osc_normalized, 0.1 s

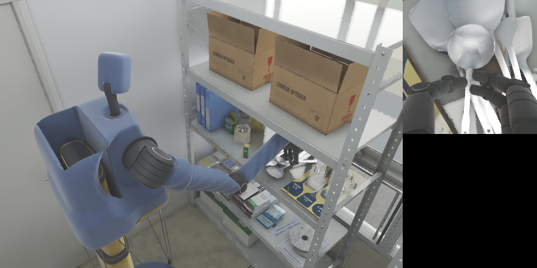R 982 -232 1036, -9 7 -99, 47 88 2, 5, tips 0 -16 158, 15 13 160, -15 10 160. Base. Camera -280 -1053 2371, 46 64 -62, 80 -60 -3

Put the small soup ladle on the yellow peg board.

[-0.005, -0.002, 0.032, 0.003, -0.020, 0.000, 1.00, 0.000, 0.000, 0.000, 0.000, 0.000, 0.000, 0.000, -0.012, -0.004, 0.000, 0.000, 0.000]
